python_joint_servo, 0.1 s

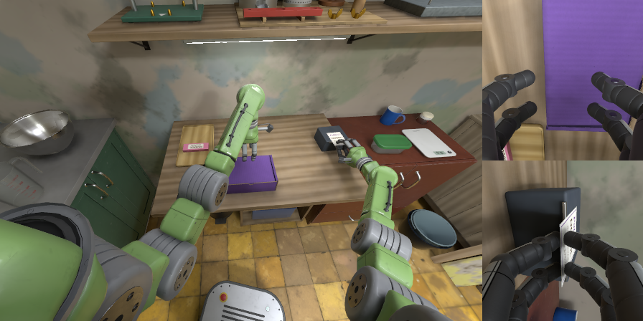R joints 23 30 23 30 89 -49 -71, 806 -331 76, 91 32 -26, 24 8 97, 0, tips 18 -6 147, 18 9 147, -18 8 147, -18 -7 147. L joints -11 25 62 25 56 -143 84, 614 91 134, 2 1 -100, -96 -28 -2, 55, tips 18 36 147, 18 -35 147, -18 -36 147, -18 36 147. Torso joints 710. Base. Camera 110 14 692, 62 13 -77, 20 -98 0
right.servo_j([0.405, 0.523, 0.393, 0.532, 1.546, -0.855, -1.246])
right.gripper.move(0.000)
right.move_thumb(0.018, -0.006, 0.147)
right.move_index(0.018, 0.009, 0.147)
right.move_middle(-0.018, 0.008, 0.147)
right.move_ring(-0.018, -0.007, 0.147)
left.servo_j([-0.200, 0.428, 1.086, 0.429, 0.971, -2.495, 1.457])
left.gripper.move(0.055)
left.move_thumb(0.018, 0.036, 0.147)
left.move_index(0.018, -0.035, 0.147)
left.move_middle(-0.018, -0.036, 0.147)
left.move_ring(-0.018, 0.036, 0.147)
torso.move(0.710)
base.move(0.000, 0.000, 0.000)

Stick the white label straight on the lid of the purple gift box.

right.servo_j([0.404, 0.528, 0.388, 0.530, 1.549, -0.854, -1.249])
right.move_thumb(0.018, 0.000, 0.144)
right.move_index(0.018, 0.001, 0.143)
right.move_middle(-0.018, 0.000, 0.143)
right.move_ring(-0.018, 0.001, 0.143)
left.servo_j([-0.175, 0.573, 0.941, 0.413, 0.917, -2.429, 1.378])
